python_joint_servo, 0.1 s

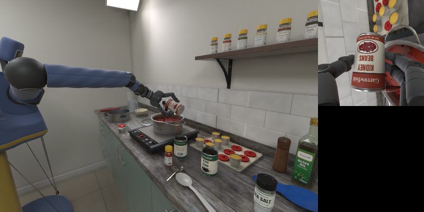R joints 59 114 -65 103 -35 -24 -59, 547 -1056 248, 61 -61 -51, -35 37 -86, 65, tips 0 -48 177, 15 40 178, -15 40 178. Torso joints 662. Base. Camera -324 -1437 468, 85 48 -22, 49 -87 -3
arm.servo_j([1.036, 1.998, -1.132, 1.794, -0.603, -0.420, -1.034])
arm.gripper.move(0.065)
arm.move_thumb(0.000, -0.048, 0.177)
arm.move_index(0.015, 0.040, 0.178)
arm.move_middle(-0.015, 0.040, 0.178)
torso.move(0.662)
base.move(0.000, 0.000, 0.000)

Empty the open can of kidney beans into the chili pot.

arm.servo_j([0.987, 2.019, -1.175, 1.832, -0.425, -0.481, -1.286])
arm.gripper.move(0.050)
arm.move_thumb(0.000, -0.006, 0.165)
arm.move_index(0.015, 0.008, 0.169)
arm.move_middle(-0.015, 0.008, 0.169)
